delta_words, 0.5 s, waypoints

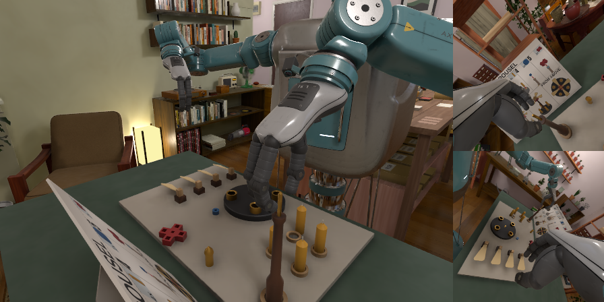R -127 152 780, 0 100 0, 30 0 -95, 35, tips 15 22 124, 21 72 125, 4 72 125. L 64 171 300, 0 100 0, 74 0 68, 36, tips 15 -22 124, 24 -72 125, 6 -72 125. Base. Camera 382, -1 36 93, 100 2 0

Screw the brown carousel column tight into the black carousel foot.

R right 0 open 1t500500500i500499500m500500500 L right 1 down 36 away 1 tipaway 0 open 1t501501501i500500500m500500500
